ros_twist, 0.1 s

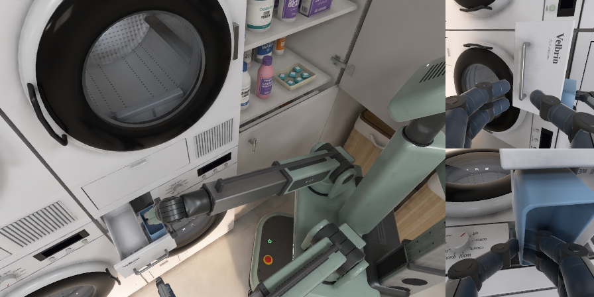R 641 172 112, 45 -30 -84, 66 74 9, 0, tips 0 -7 145, 12 7 146, -12 7 146. L 560 375 59, 63 -62 -46, 33 -33 89, 22, tips 0 20 146, 12 -19 146, -12 -19 147. Camera 334 535 959, 13 -62 -77, -98 -20 -1

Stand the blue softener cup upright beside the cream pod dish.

right_twist: {linear: {x: -0.031, y: -0.038, z: 0.040}, angular: {x: 0.00, y: 0.00, z: 0.09}}
right_gripper: {position: 0.000}
right_thumb: {thumb_x: 0.000, thumb_y: 0.000, thumb_z: 0.000}
right_index: {index_x: 0.000, index_y: 0.000, index_z: 0.000}
right_middle: {middle_x: 0.000, middle_y: 0.000, middle_z: 0.000}
left_twist: {linear: {x: 0.000, y: 0.000, z: 0.000}, angular: {x: 0.00, y: 0.00, z: 0.00}}
left_gripper: {position: 0.022}
left_thumb: {thumb_x: 0.000, thumb_y: 0.000, thumb_z: 0.000}
left_index: {index_x: 0.000, index_y: 0.000, index_z: 0.000}
left_middle: {middle_x: 0.000, middle_y: 0.000, middle_z: 0.000}
